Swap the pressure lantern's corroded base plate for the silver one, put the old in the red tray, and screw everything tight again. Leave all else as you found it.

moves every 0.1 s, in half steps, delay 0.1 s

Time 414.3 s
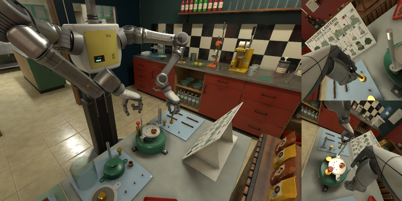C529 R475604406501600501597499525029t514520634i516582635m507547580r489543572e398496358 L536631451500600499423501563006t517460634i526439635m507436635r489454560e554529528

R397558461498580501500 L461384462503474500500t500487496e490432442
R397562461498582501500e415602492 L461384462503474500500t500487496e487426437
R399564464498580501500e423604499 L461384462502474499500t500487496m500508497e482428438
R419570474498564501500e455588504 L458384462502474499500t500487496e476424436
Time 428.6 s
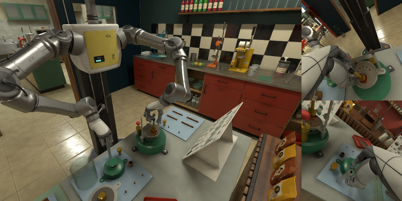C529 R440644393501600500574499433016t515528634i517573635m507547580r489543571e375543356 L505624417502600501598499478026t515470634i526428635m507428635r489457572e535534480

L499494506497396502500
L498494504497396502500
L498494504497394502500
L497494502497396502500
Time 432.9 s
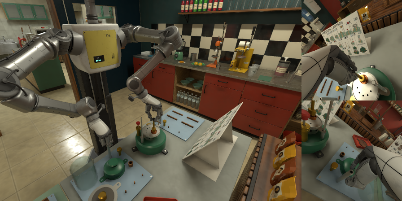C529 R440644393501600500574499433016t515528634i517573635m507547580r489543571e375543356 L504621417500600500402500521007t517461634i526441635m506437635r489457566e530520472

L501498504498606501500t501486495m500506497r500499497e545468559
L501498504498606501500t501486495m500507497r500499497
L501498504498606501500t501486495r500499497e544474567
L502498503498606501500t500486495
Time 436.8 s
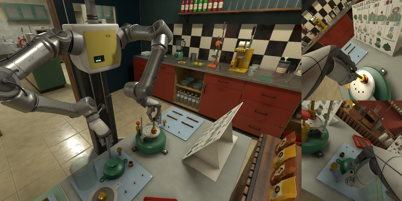C529 R440644393501600500574499433016t515528634i517573635m507547580r489543571e375543356 L504621416500600500416500446006t517461634i526440635m507436635r489453560e512513457

L499498506500482500500t500501500i500499500m500499500
L499498506500464500500
L499498506500444500500i500499500m500499500
L501498504498422501500t500501500i500499500m500499500
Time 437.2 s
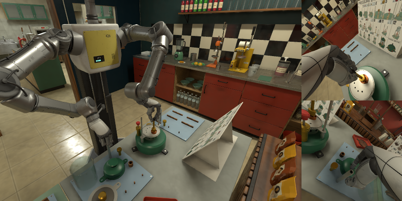C529 R440644392501600500574499433016t515528634i517573635m507547580r489543571e375543356 L504621417500600500425500433010t516463634i526439635m507435636r489453560e513515457

L501498504498408501500t500502500i499498500m500497500
L501498504500402500500t499506500i500492500m500494500r500501503
L502500506500400500500t499508500i500489500m500494500r500501505
L502500506498400501500t499505500i500492500r500501506
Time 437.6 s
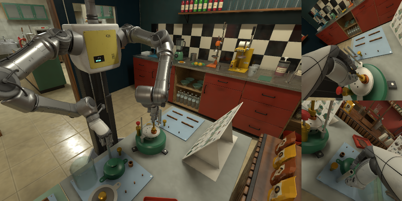C529 R440644393501600499574499433016t515528634i517573635m507547580r489543571e375543356 L504621417500600500483500402015t516465634i526435635m507432636r489453561e516525459

L504500505498400501500i499497500r500501506
L502500503498400501500r500501505
L501498504498400501500i500501500r500502504e550518552
L500498507498400501500r500501503
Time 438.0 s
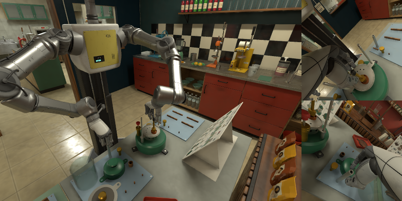C529 R440644393501600500574499433016t515528634i517573635m507547580r489543571e375543356 L504621417501600500556500417026t515470634i525428635m507428636r489455568e525533468

L502498506498400501500r500501502
L499498506497400502500
L499498506497400502500
L499498506497400502500
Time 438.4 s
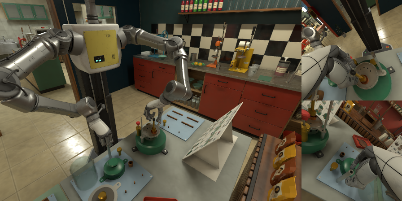C529 R440644393501600500574499433016t515528634i517573635m507547580r489543571e375543356 L505621417501600501598499480026t515470634i526428635m507428636r489457571e538534484

L499498506496400501500
L498496504497400500500
L498496504497400500500
L494498502496400501500
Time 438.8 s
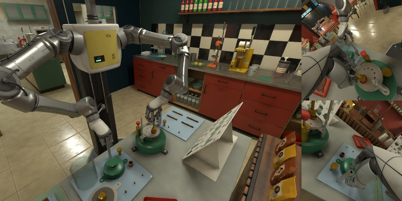C529 R440644393500600499574499433016t515528634i517573635m507547580r489543571e374542356 L505622418501600501585499553026t515470634i526428635m507428636r489457571e547529500

L491496502496400501500
L490494500497400502500e435368393
L496492498497400500500e429404401
L504496502499400496500e449462433
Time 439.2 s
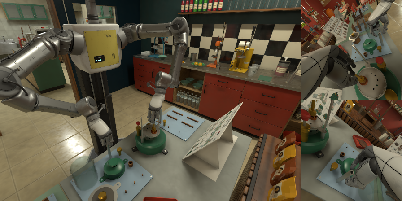C529 R440644393500600499574499433016t515528634i517573635m507547580r489543571e375542356 L503621417497600500523501597026t515470634i526428635m507428636r489457571e541506489

L506500508501400494500e478512464
L506500511501398494500e497556482
L503500510502400496500e507582492
L499500508502400496500e492576476
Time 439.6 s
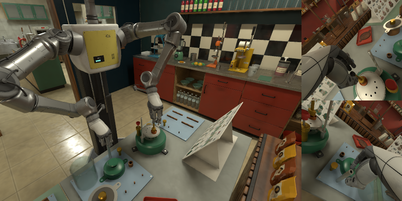C529 R440644393501600500574499433016t515528634i517573635m507547580r489543571e375543356 L504621416498600499448500586026t515470634i526428635m507428636r489457571e536506481

L496500505504402495500
Re503502500 L495500504504400495500e456538446
L494496502502404496500
L495494504502438496500
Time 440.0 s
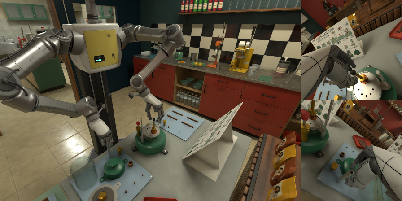C529 R440644393501600499574499433016t515528634i517573635m507547580r489543571e375543356 L504622417498600499403499526026t515470634i526428635m507428636r489457571e532519474

hold
L501498504
hold
hold
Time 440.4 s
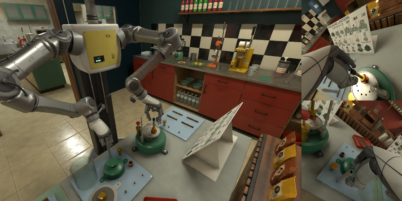C529 R440644393501600500574499433016t515528634i517573635m507547580r489543571e375543356 L504621417500600500400500498026t515470634i526428635m507428636r489457571e529522470

L498498501500500500500
Lt500497500i500503500m500504500
Lt501495500i500505500m500506500
Li500505500m500506500
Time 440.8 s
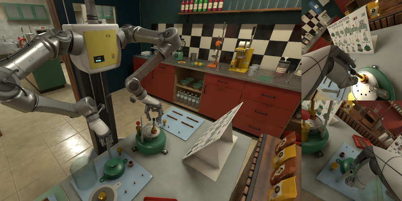C529 R440644392501600500574499433016t515528634i517573635m507547580r489543571e375543356 L504621417500600500400500498025t515470634i526429635m507429636r489457571e529522470

Lt501496500i500505500m500506500
Lt501496500i500505500m500506500
Li500505500m500506499
Lt501496500i500505500m500502499
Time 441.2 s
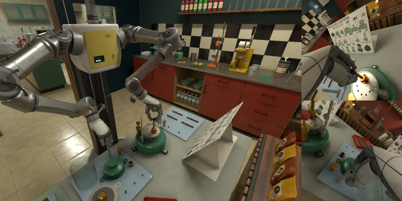C529 R440644393501600500574499433016t515528634i517573635m507547580r489543571e375543356 L504621417500600500400500499012t516464634i526435636m507436636r489457571e529522470

Lt500499500i499501500m500503499
Lt501493498i499503499m499505498r500500498
Lt501490497i499504498m499507498r500500497
L498498504500510500500t501491497r500500497
L500498503500532500500t501490497i499506498m500507497r500500497e508488507
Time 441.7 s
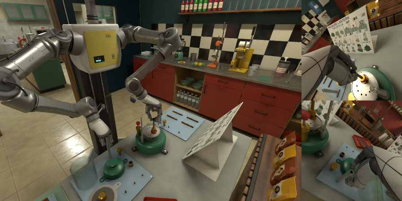C529 R440644393501600500574499433016t515528634i517573635m507547580r489543571e375543356 L504621417500600500400500500008t517462634i526438636m506438636r489457569e529522470

L500498503500556500500t500491497r500500497
L501498504498582501500t500490497m500507497r500500497e530470535
L500498503498598501500t500489497i499507498m500507497r500499497
L500498503498602501500t501487496m500507497r500499497e541474557
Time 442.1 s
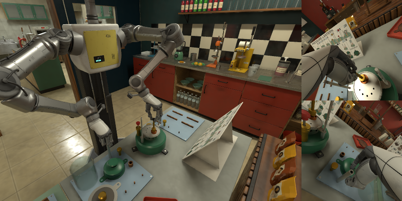C529 R440644393501600500574499433016t515528634i517573635m507547580r489543571e375543356 L504621417500600500412500548007t517462634i526438635m506439636r489456566e532517475

L498498504498602501500t501486496r500499497
L498498504498602501500t501486495r500499497e551498579
L498498504500604503500t501486495i498507497
L498498504498602504500t501486495r500499498
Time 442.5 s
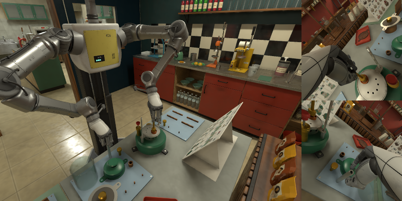C529 R440644393500600499574499433016t515528634i517573635m507547580r489543571e375542356 L504621417501600500472500596006t517461634i526438636m507439636r489455562e542513488

L498498504498602504500t500487496r500499499
L497496502500602503500t500487496r500499499
L498498504500604503500t500487496
L498498504500602503500t500486495e496532488
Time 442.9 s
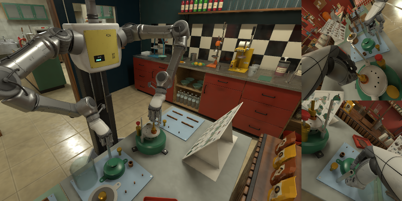C529 R440644393500600499574499433016t515528634i517573635m507547580r489543571e375542356 L504622417501600500548500588007t517462634i526439635m507439636r489454560e546513497

L498498504501602502500t500486495
L498498504503602500500t500486495
L498498504503602500500t500487496
L498498504503602500500t500487496
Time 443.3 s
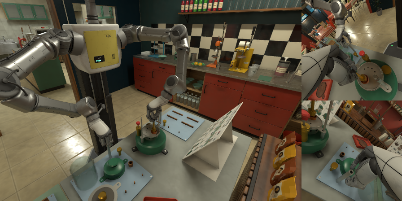C529 R440644393500600500574499433016t515528634i517573635m507547580r489543571e374542356 L505622417501600499596500528006t517461634i526438635m507439636r489454560e543518490

L498498504503602500500t500487496
L499498506502602499500t500486496
L499498506502604499500t500486496
L498498504503604498500t500486495
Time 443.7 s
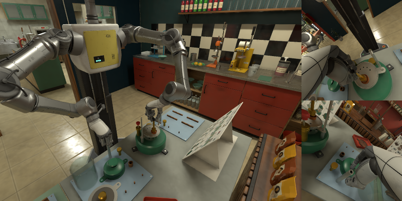C529 R440644392501600500574499433016t515528634i517573635m507547580r489543571e375543356 L505622417499600498587500451007t517461634i526438635m507439636r489454560e532523474

L498498504502602496500t500486495e434514440
L499498506500602497500t500486495e445512452
L499498506500602497500t500486495e456504466
L500498503500602497500t500486495
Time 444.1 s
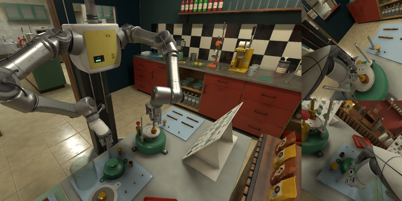C529 R440644393501600500574499433016t515528634i517573635m507547580r489543571e375542356 L504622417499600499527499404007t516462634i526439635m507440636r489454560e519525462

L500498503500602497500t500485495
L498498504500602497500t500486495e471468479
L500498503500602497500t500486495e484468489
L500498503500602497500t500486495
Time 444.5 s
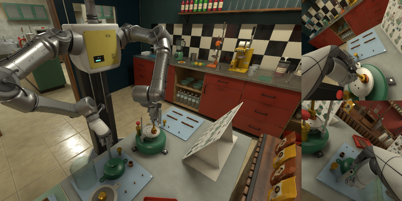C529 R440644393501600500574499433016t515528634i517573635m507547580r489543571e375543356 L504622417499600499450499413006t517462634i526439635m507440635r489454560e513519457

L500496503499582498500t500486495
L500496503500542500500t499486495
Lt499486496i498507498
Lt499486496
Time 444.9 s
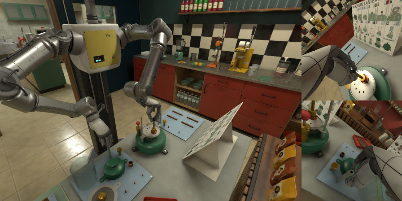C529 R440644393501600499574499433016t515528634i517573635m507547580r489543571e375543356 L504622417500600500415500447006t517462634i526438635m507440635r489454560e511511456

Lt499486496
L500498503500494500500t500492498i499504499m500503499
L498498501500486500500t500499500i500501500m500501500
L500498500500472500500t500501500i500499500m500499500
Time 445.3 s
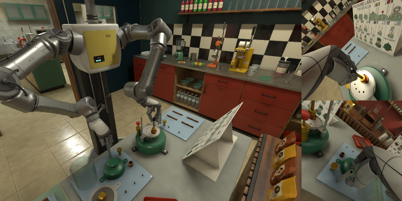C529 R440644393501600499574499433016t515528634i517573635m507547580r489543571e375542356 L504622417500600500417500444007t516462634i526438636m507439636r489454560e511511456

L501498502500452500500
L501500502498432501500t500501499i500499499m500500499
L501500502498414501500t500501499i500499499m500500499
L501500504500404500500t499504500i500495500m500497499
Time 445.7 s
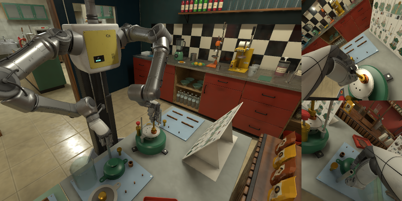C529 R440644393501600500574499433016t515528634i517573635m507547580r489543571e375542356 L504622417500600500447500415011t516463634i526437635m507436636r489454560e512517456

L501500504500400500500t499507500i500491500m500491498r500502505
L501498504498400501500i500493500m500490498
L499498506498400501500i500496500m500494500r500501506
L500500507498398501500m500499501r500501506
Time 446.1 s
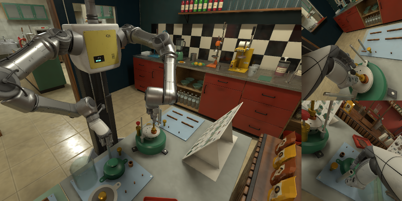C529 R440644392501600500574499433016t515528634i517573635m507547580r489543571e375543356 L504621417501600500520500402026t515470634i526429635m507427634r489456565e518527461

L502500506498398501500r500501506
L502498506500400503500e554514557
L499498506500400503500m500501500
L496498505497398502500
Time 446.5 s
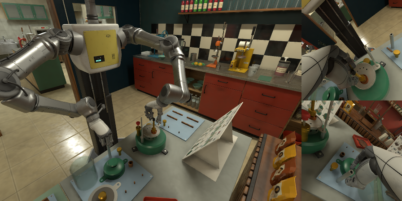C529 R440644393501600500574499433016t515528634i517573635m507547580r489543571e375543356 L505622417501600500583500444027t515471634i526428635m507428635r489457571e529532472

L499498506497398502500
L500498507497400502500
L499498506497400502500
L496498505498398501500
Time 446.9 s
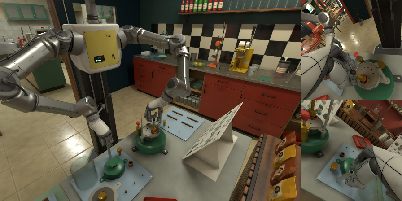C529 R440644393501600500574499433016t515528634i517573635m507547580r489543571e375542356 L505622417501600500598499517026t515471634i526428635m507428635r489457571e542531489

L495496504498398501500
L495496504496400501500
L494498502496400501500
L491496502497400502500
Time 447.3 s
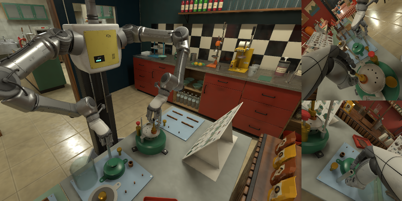C529 R440644393500600499574499433016t515528634i517573635m507547580r489543571e375542356 L504622417500600501550500587026t515471634i526428635m507428635r489457571e547516497

L493494500498400501500e443404413
L497494500499398498500e452448431
L504498505499398496500e473502458
L505502509499400496500e495546481
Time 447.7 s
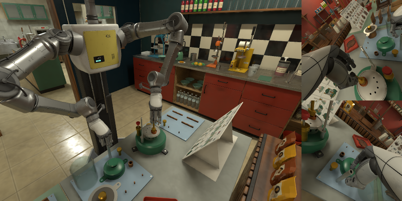C529 R440644392501600500574499433016t515528634i517573635m507547580r489543571e375543356 L503621416498600499485500599026t515471634i526428635m507428635r489457571e539503485

L503504510502400496500e499568483
L499500508503400498500e489570473
L495500506503400498500
L495500504502398496500
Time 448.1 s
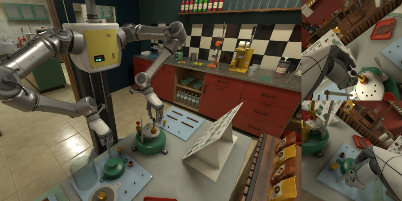C529 R440644393500600499574499433016t515528634i517573635m507547580r489543571e375542356 L504621417498600499421499561026t515471634i526428635m507428635r489457571e538515481

L496498501502398496500
L495498504502420496500
L496498505502460496500
L499498506502488499500
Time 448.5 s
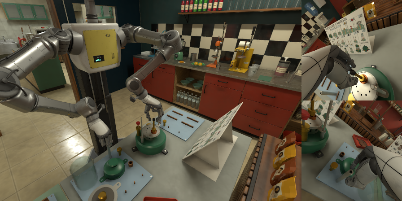C529 R440644392501600500574499433016t515528634i517573635m507547580r489543571e375542356 L504622417500600499400500499026t515471634i526428635m507428635r489457571e530526473

hold
hold
L498498501t500498500i500503500m500503500
Lt501496500i500504500m500505500
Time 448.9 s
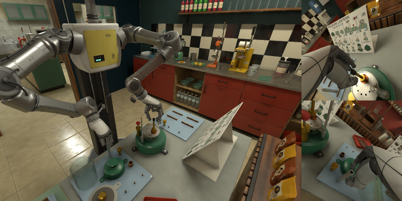C529 R440644393501600499574499433016t515528634i517573635m507547580r489543571e375542356 L504622417499600500400499498026t515471634i526428635m507428635r489457571e530526472

Li500505500m500505500
Lt500497500i500505500m500505500
Lt500497500i500505500m500505500
Li500505500m500505500
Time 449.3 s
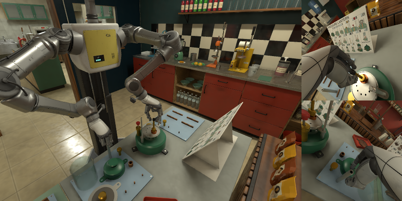C529 R440644393501600500574499433016t515528634i517573635m507547580r489543571e375542356 L504622417500600500400500498016t516467634i526434635m507434635r489457571e530526472

Lt500497501i500505500m500501500
Lt500497500i500505500
Lt501496500i499500499
Lt501495500i499499500
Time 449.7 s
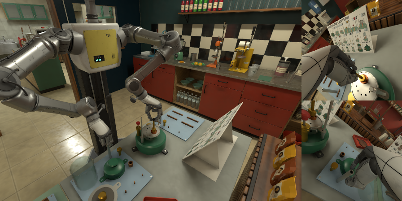C529 R440644393501600500574499433016t515528634i517573635m507547580r489543571e375542356 L504622417500600500400500498010t516463634i526438636m507436636r489457571e530526472

Lt500497499i499504499m500503499
Lt500493498i499508499m500505498r500500498
Lt500492497i499509497m500507497r500500497
Lt500491497r500500497
L498498504499510498500t500491497r500500497e499494498
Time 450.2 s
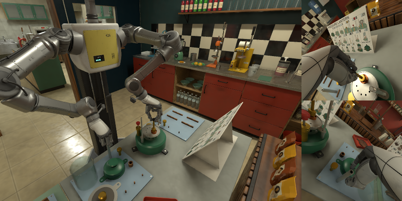C529 R440644393500600500574499433016t515528634i517573635m507547580r489543571e375542356 L504622417500600500400500498008t516462634i526439636m507437635r489456569e530526472

L498498504499532498500t500491497i498505498m499505498r500500497
L500498503500556500500t500491497r500500497
L501498504500582500500t500490496i498506498m499506497r500499497e531470534
L499498506498598501500t500488496i499507498r500499497e539462548
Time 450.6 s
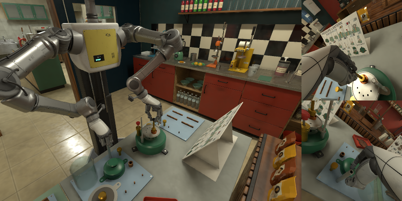C529 R440644393501600500574499433016t515528634i517573635m507547580r489543571e375542356 L504622417500600500402500522007t517461634i526440635m506437635r489456566e532523474

L499498506498602501500t500487496r500499497
L501498504498604501500t500488496r500499497e542472564
L501498504500604503500t500487496
L501496504500604503500t500487496r500499498e532482561
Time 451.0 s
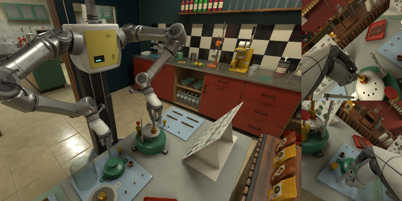C529 R440644393500600500574499433016t515528634i517573635m507547580r489543571e375542356 L504622417501600500444501583006t517461634i526441635m506438635r489455562e540516485

L501496504498604501500t500487496r500499499
L502498503498604501500t500487496
L502498503500604503500t500487496r500499500
L502496503500604503500t499487496
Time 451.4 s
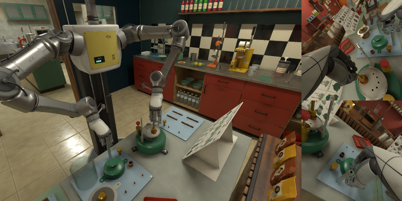C529 R440644393500600499574499433016t515528634i517573635m507547580r489543571e374543356 L504622417501600500520500598006t517461634i526441635m506438635r489454560e546513496

L501498502501604502500t499487496
L501498502501604502500t499488496e485534464
L500498500501604502500t499488496
L500498500501604502500t499488496
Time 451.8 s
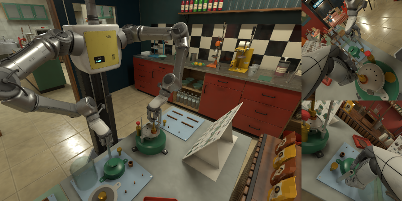C529 R440644393500600499574499433016t515528634i517573635m507547580r489543571e375543356 L504622418501600499584500555006t517461634i526441635m506437635r489453560e545517494

L500498500500602500500t499488496
L500498500502604499500t499488496
L497498500502604499500t498488496
L497498500502604499500t498488496e424516415
